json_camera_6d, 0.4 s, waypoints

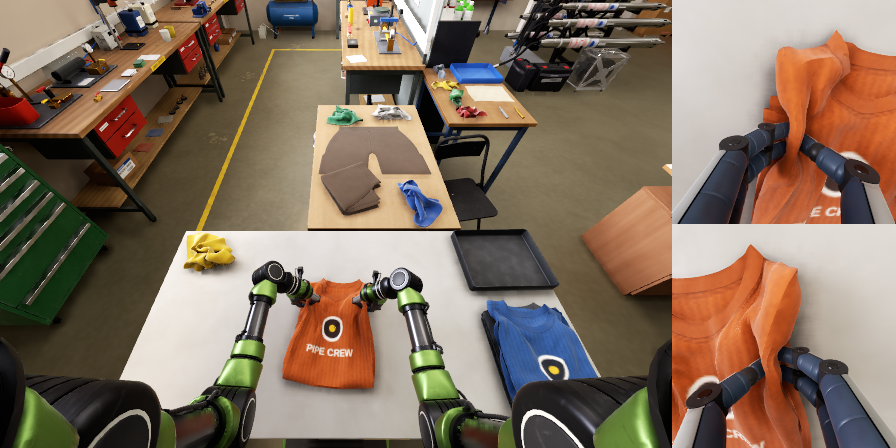R 113 297 928, -10 59 80, 99 12 4, 2, tips 0 -21 143, 12 -1 144, -12 -2 145. L -110 286 936, 9 59 80, 99 0 -11, 2, tips 0 19 143, 12 0 144, -12 -1 145. Base. Head 0 52. Camera 953, 0 -62 -79
{"right": {"position": [0.113, 0.297, 0.928], "rotation": [0.071, -0.797, 0.600, 0.993, 0.115, 0.035], "gripper": 0.002, "thumb": [0.000, -0.021, 0.143], "index": [0.012, -0.001, 0.144], "middle": [-0.012, -0.002, 0.145]}, "left": {"position": [-0.110, 0.286, 0.936], "rotation": [0.062, -0.808, 0.586, 0.994, -0.004, -0.109], "gripper": 0.002, "thumb": [0.000, 0.019, 0.143], "index": [0.012, 0.000, 0.144], "middle": [-0.012, -0.001, 0.145]}, "base": [0.000, 0.000, 0.000], "head": [0.001, 0.902]}

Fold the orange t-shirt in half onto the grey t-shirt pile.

{"right": {"position": [0.114, 0.278, 0.899], "rotation": [0.064, -0.829, 0.556, 0.995, 0.093, 0.024], "gripper": 0.000, "thumb": [0.000, 0.006, 0.131], "index": [0.012, -0.020, 0.133], "middle": [-0.012, -0.024, 0.133]}, "left": {"position": [-0.111, 0.268, 0.907], "rotation": [0.051, -0.835, 0.548, 0.997, 0.007, -0.082], "gripper": 0.000, "thumb": [0.000, -0.007, 0.130], "index": [0.012, 0.019, 0.133], "middle": [-0.012, 0.020, 0.133]}, "base": [0.000, 0.000, 0.000], "head": [0.000, 0.903]}
